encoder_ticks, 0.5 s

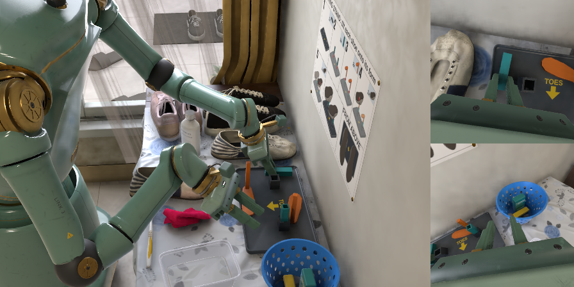R joints 43 24 -48 116 13 -101 93, 613 -155 157, 80 -16 -57, -20 -98 0, 32. L joints 53 16 -43 82 40 -90 69, 657 149 32, 43 3 -90, 6 -100 0, 17. Torso joints 88. Base. Camera 587 -969 1028, -6 77 -63, 100 8 0
2534,2317,1498,3365,2191,903,3112,32,2648,2228,1561,2979,2502,1027,2834,17,88,0,0,2048

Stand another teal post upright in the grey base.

2534,2317,1498,3366,2191,902,3111,32,2659,2234,1588,3040,2562,940,2870,0,88,0,0,2048
